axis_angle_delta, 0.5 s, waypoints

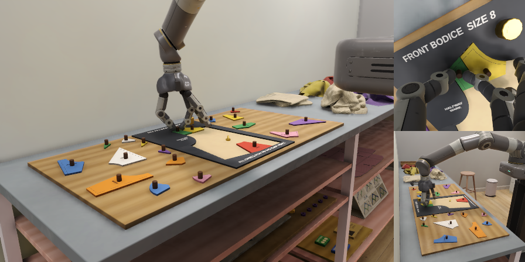R 764 67 41, -2 -4 -100, -35 -94 4, 10, tips 0 -18 176, 30 98 175, 0 16 178, -30 98 175. Base. Camera -153 670 315, 77 -58 -26, -60 -80 -3

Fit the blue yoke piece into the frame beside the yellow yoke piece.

position: 0.0 0.0 0.3; gripper: 2.2; thumb: 0.0 -0.5 0.0; index: 0.0 2.1 -1.5; middle: 0.0 0.6 0.0; ring: 0.0 2.1 -1.5
base: 0.0 0.0 0.0
